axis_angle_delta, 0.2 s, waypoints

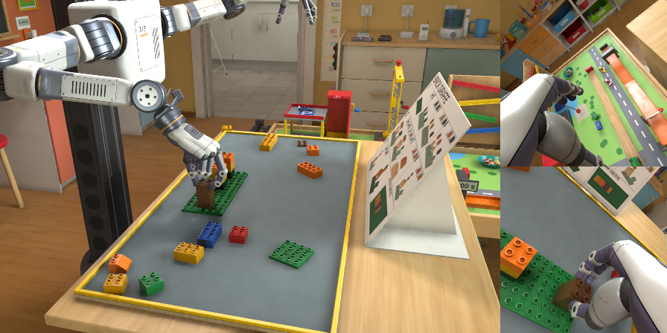R 470 -470 74, 1 0 -100, 100 1 1, 26, tips 14 26 124, 23 67 125, 6 67 125, -10 42 56, -22 42 51. L 536 303 336, 0 0 -100, -100 0 0, 96, tips 15 12 123, 21 -106 124, 4 -106 125, -13 -107 122, -28 -104 102. Camera 807 -1339 517, -24 88 -40, 97 25 -1

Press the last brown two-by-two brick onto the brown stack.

right position: 0.0 0.0 -0.1; rotation: 0.20 0.97 0.10 0.7; gripper: 2.7; thumb: 0.0 -0.2 0.0; index: 0.0 0.2 0.0; middle: 0.0 0.2 0.0; ring: 0.0 -0.1 0.0; little: 0.0 0.0 0.0
left position: 0.2 -0.1 0.0; rotation: 0.69 0.68 -0.24 0.1
